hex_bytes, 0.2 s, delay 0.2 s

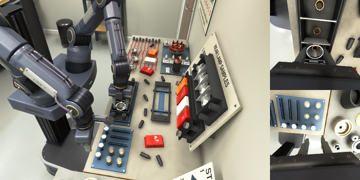R -159 640 402, 0 100 0, 2 0 -100, 37. L -57 722 672, -2 99 -12, 99 0 -15, 52. Base. Camera 773, 1 67 74, 100 -2 0

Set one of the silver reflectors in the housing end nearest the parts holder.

800800800800800800A918028008108008008009E1800800800
